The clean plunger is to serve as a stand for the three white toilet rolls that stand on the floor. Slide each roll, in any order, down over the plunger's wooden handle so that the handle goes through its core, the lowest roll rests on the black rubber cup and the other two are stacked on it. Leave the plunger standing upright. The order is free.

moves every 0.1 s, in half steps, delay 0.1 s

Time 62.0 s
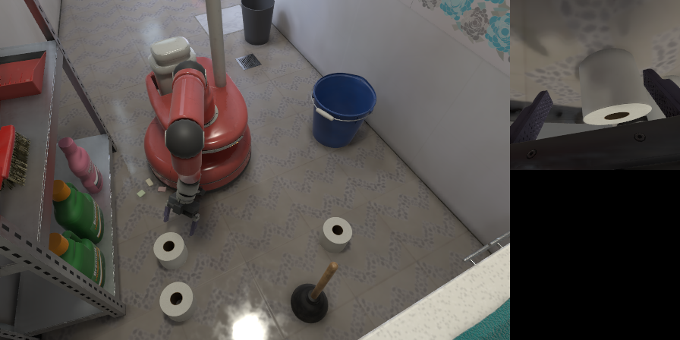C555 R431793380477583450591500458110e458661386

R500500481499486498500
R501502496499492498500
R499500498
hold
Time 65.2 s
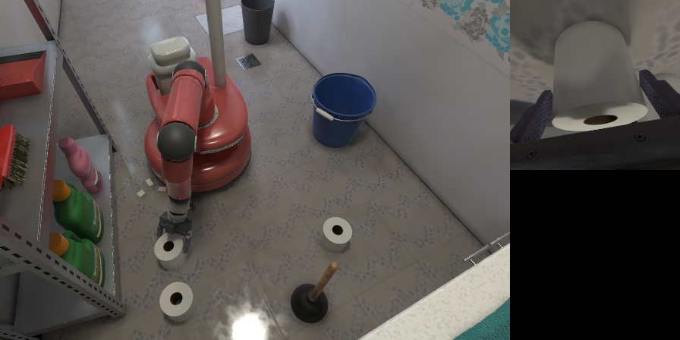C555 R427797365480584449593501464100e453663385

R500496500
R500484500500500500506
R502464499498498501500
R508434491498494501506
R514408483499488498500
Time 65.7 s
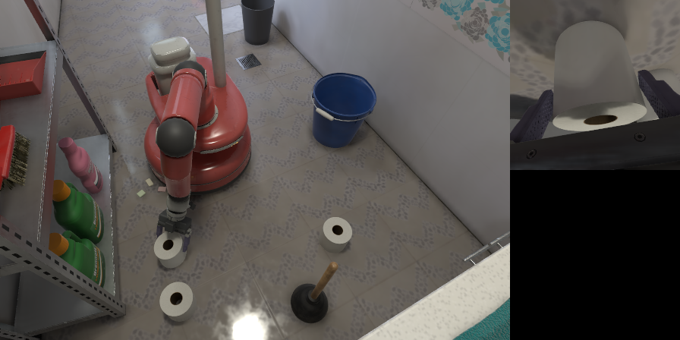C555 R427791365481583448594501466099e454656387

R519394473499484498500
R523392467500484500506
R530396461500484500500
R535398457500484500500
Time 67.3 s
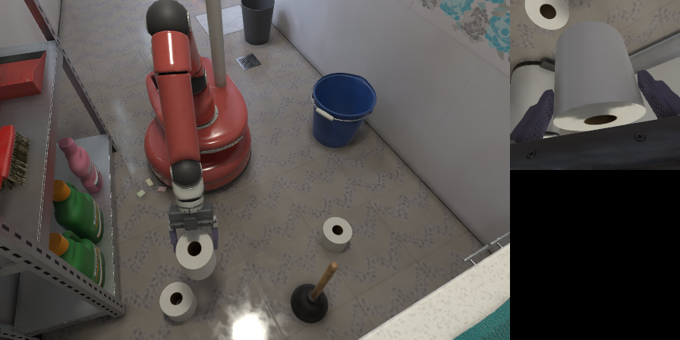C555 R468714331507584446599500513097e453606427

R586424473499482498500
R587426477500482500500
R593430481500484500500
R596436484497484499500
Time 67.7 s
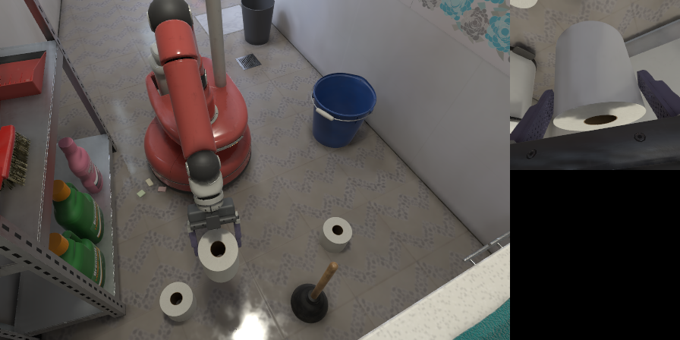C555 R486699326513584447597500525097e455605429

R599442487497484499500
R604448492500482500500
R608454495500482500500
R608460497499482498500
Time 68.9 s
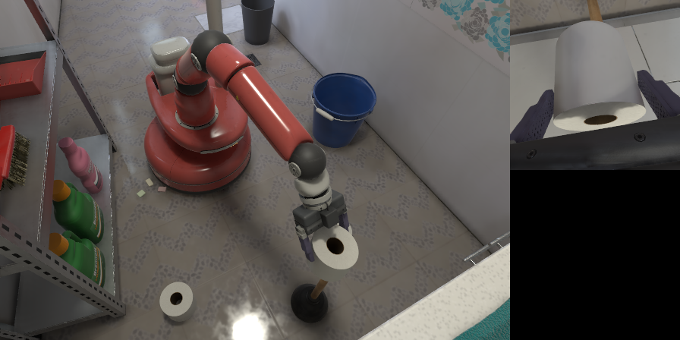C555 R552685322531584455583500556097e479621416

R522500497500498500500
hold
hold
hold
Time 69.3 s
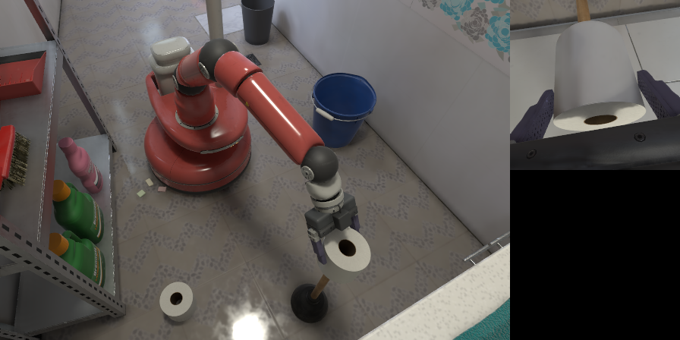C555 R555685322531584455582500557097e481623415

hold
hold
R496496501
hold
R498494501
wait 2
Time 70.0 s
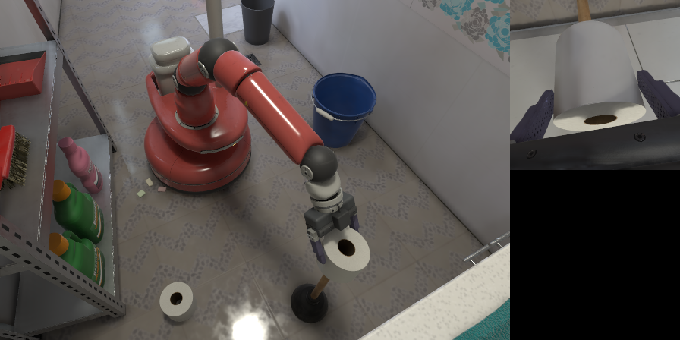C555 R554685322531584455582500557097e481623415

R498512501499500498500
R498524501
R498536501
R498540501
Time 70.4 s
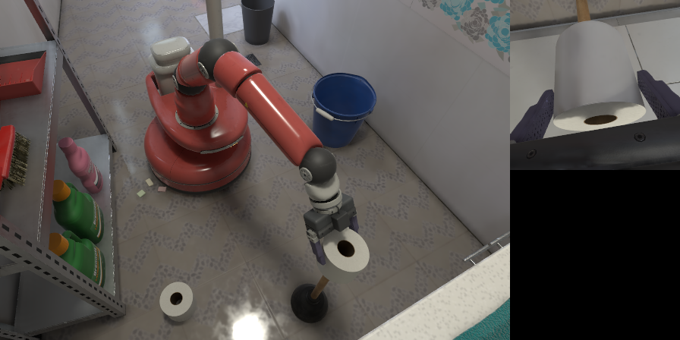C555 R554689322531584455582500557097e481624415

R498550501
R498560501
R499578503
R499594503
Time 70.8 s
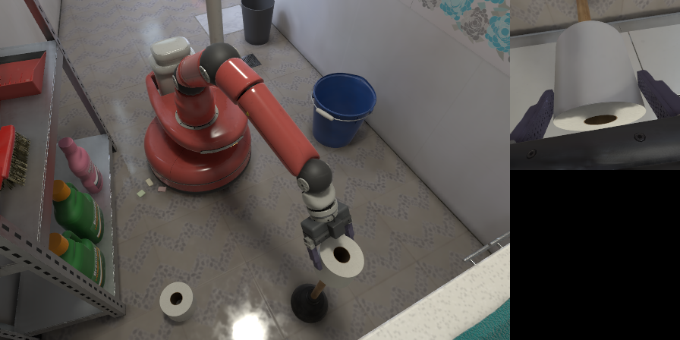C555 R554700322531584455582500557097e483626413

R498604501
R497604499
R498602501
R498602501
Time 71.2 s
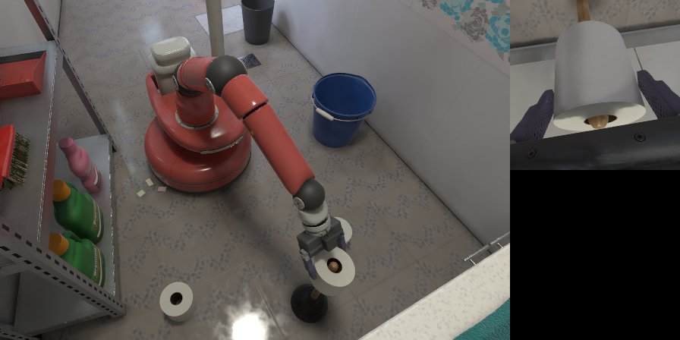C555 R554722321531584455582500557097e487634408

R501602502
R498604501
R498602501
R498600501
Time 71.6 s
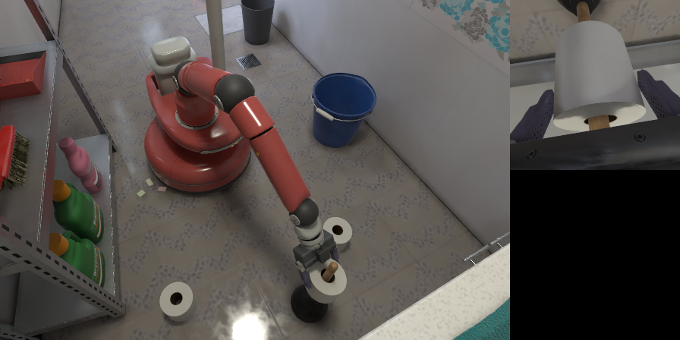C555 R554744322531584455582500557097e492645404

R501594502
R501586502
R498562501
R498540501
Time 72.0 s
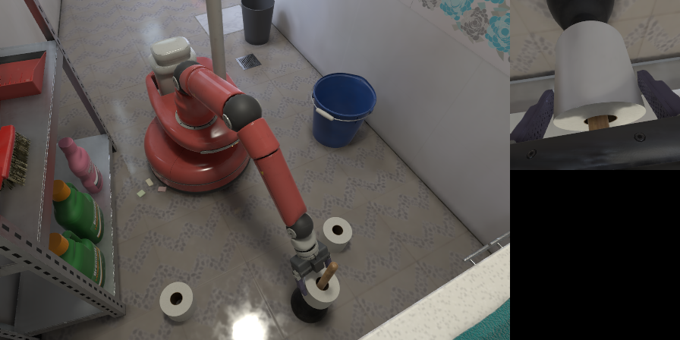C555 R554763322531584455582500557097e496657400

R500522500
R500518500
R500508500
hold
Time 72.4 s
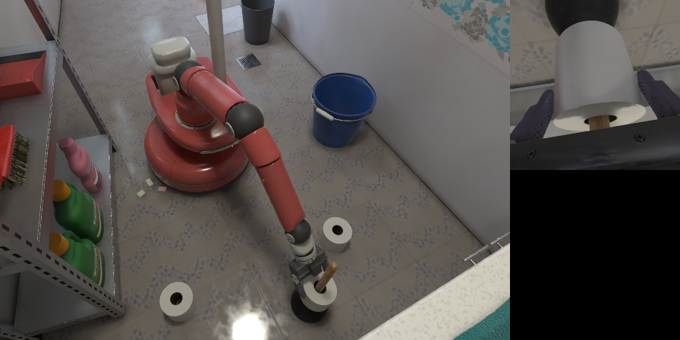C555 R554769322531583455582500557097e497660400

hold
R498500501500500500513
hold
R500498500
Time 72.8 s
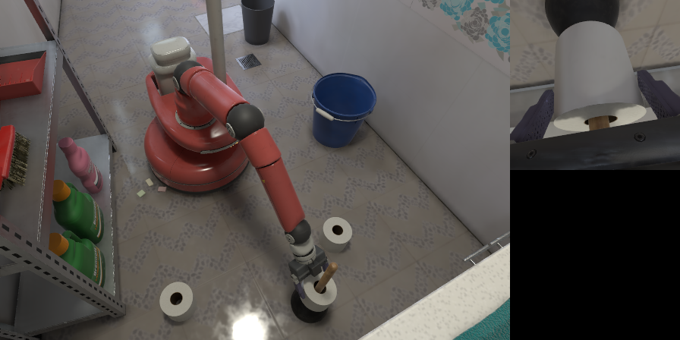C555 R554769322531583455582500557104e497661400

hold
R499498503
R490498514
R479496528
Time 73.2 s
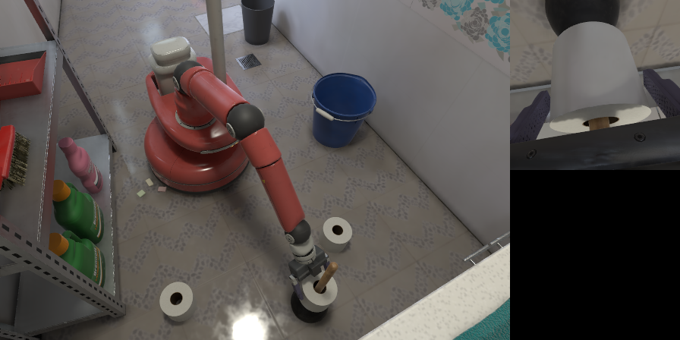C555 R553769323531583455582500557110e497660400

R460496546500504500500
R441500559500508500500
R417508556500516500500
R398518543500524500500
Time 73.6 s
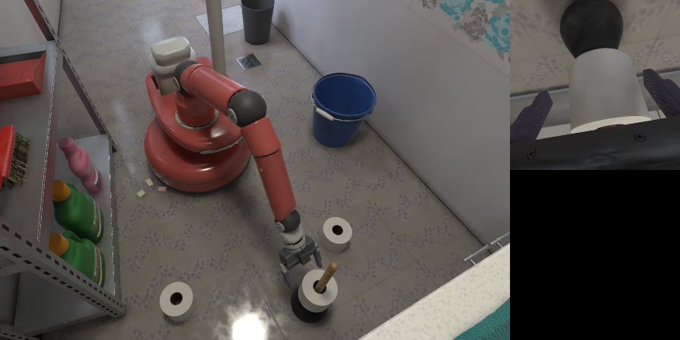C555 R542770333529583453586500552110e499650406

R390526529500530500500
R385530522500530500500
R385534522500530500500e506510500
R385534522500530500500e506514498
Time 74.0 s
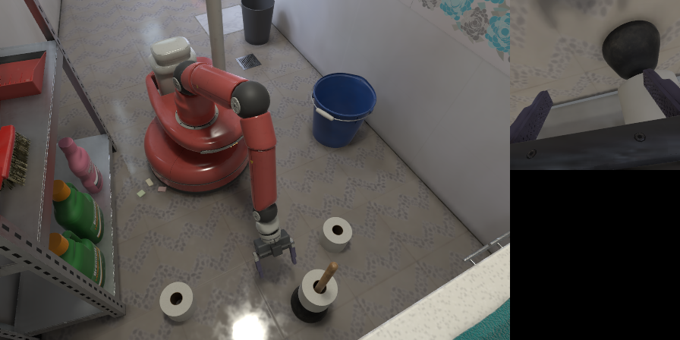C555 R519776338519583447594500533110e500649408

R388532525500528500500e505516494
R387530528500528500500e498518488
R386530530500530500500e493520483
R386530532500530500500
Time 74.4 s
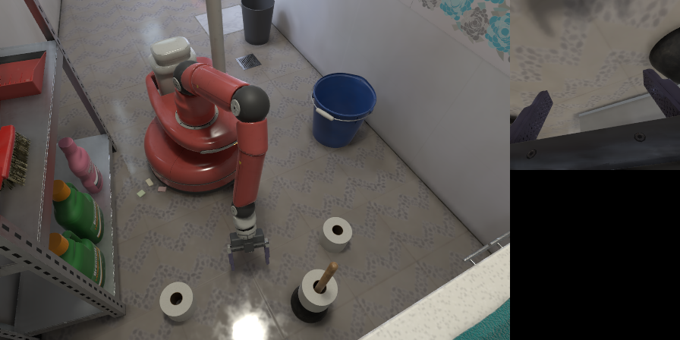C555 R496782344508583445599499513110e500652405

R386528532498530501500
R386526530498530501500
R383526521500528500500
R384524505500528500500
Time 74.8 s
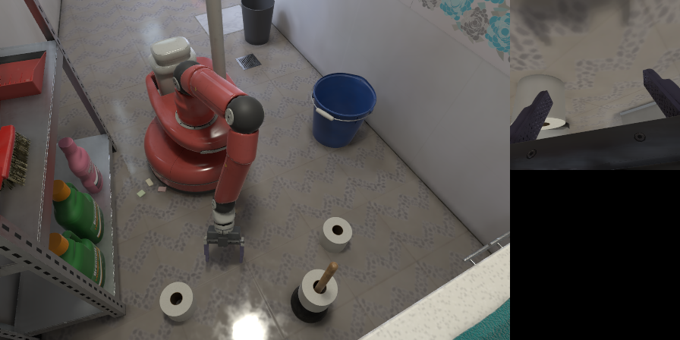C555 R472788349496583444600499492110e494656400

R391522480500530500500
R401518452500530500500
R418512427500528500500
R436508418500526500500
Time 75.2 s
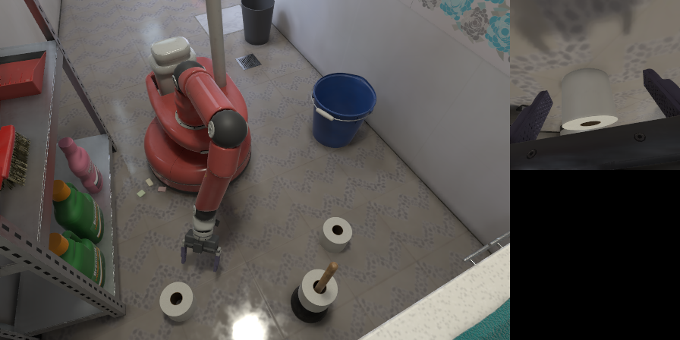C555 R451792341484583446596499471110e483662392

R459502431500520500500
R475500453500514500500
R490498476
hold
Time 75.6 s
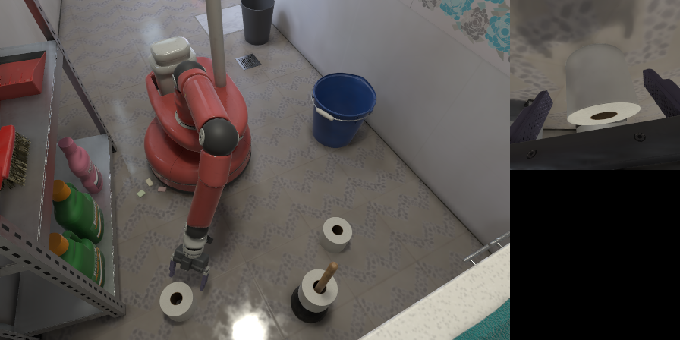C555 R445793330479583448592499461110e480665390

hold
hold
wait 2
R502500499
hold
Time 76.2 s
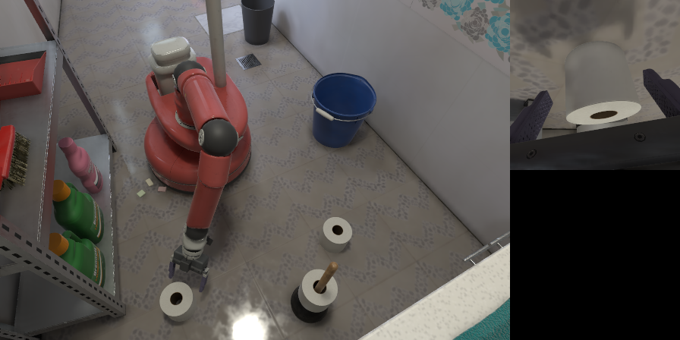C555 R445793330479583448592499461110e480665390

R503500501
hold
hold
R495502491
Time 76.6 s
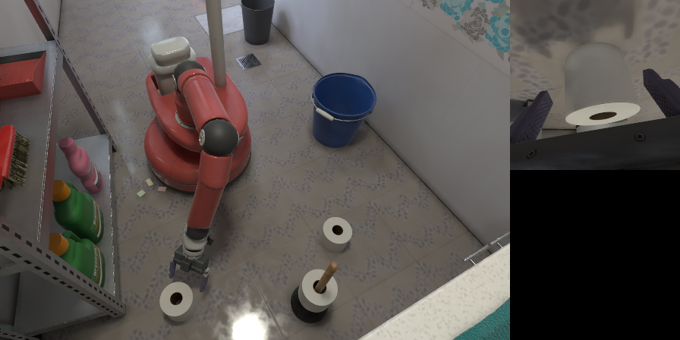C555 R446793330479583448592499461110e480665390

R492506482499500503500
R486512469
R484516463
R482514464
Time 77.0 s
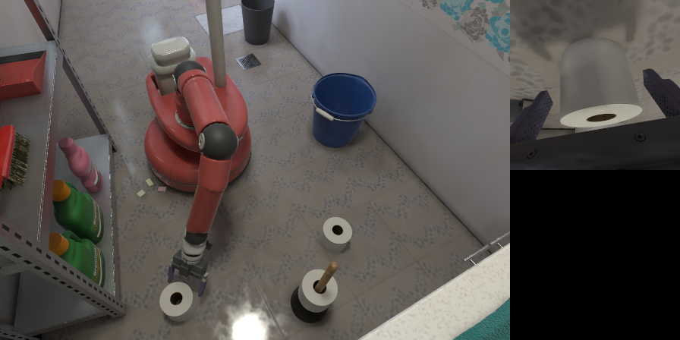C555 R443796325478582448592500461110e478669388

R488508470
R490504476
R492502482
hold
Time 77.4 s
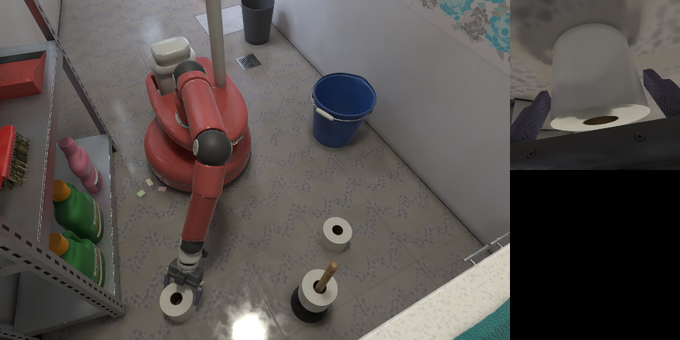C555 R441798319478582448592500461110e475673387

R499498496
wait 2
R500498500498502501496
hold
R500498500500500500500
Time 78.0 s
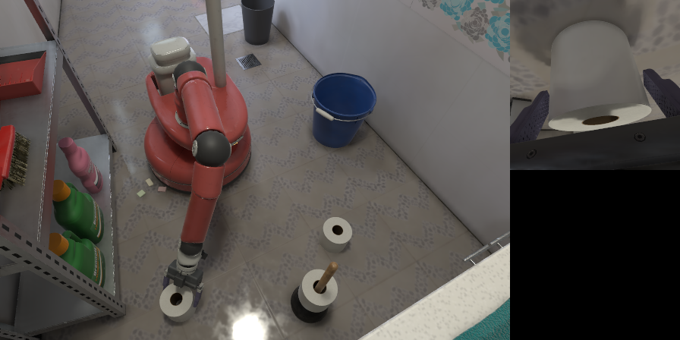C555 R441797319477582447592500461109e476673387

R498498501500500500496
hold
R500498500500500500496
hold
